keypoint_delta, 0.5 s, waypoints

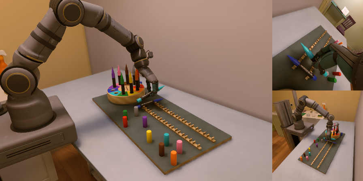R 40 381 838, -3 98 17, 52 16 -84, 11, tips 12 28 104, 17 52 105, 3 52 105. Base. Camera 474, -3 40 92, 100 7 0

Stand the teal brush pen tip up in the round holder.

R347434501636449548626442567t501511496i500493498m500497499 B500500500
